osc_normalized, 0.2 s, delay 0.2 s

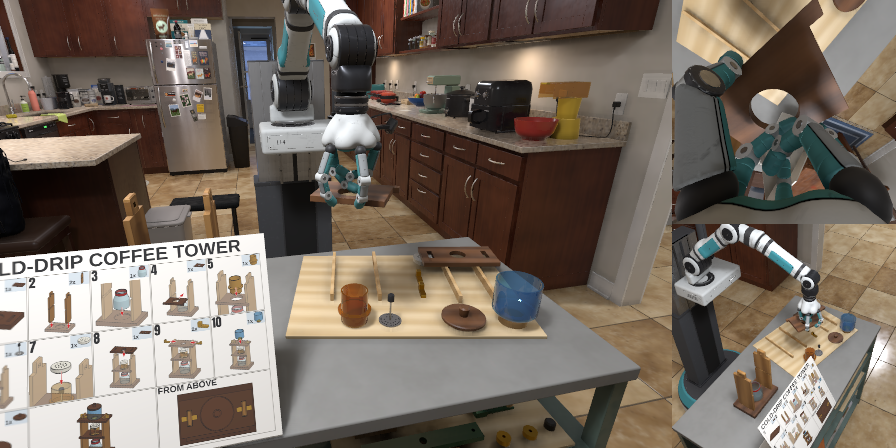R 702 39 283, 0 0 -100, 86 -50 0, 94, tips 0 -79 147, -19 7 93, 24 34 147, -25 35 147, 10 3 128. Base. Camera 1380 -133 502, -91 19 -37, 21 98 -2

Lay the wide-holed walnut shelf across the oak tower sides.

[0.021, -0.153, 0.025, 0.000, -0.001, -0.362, 0.01, 0.000, 0.000, 0.000, 0.000, 0.000, 0.000, 0.000, 0.000, 0.000, 0.000, 0.000, 0.000, 0.000, 0.000, 0.000, 0.000, 0.000, 0.000]
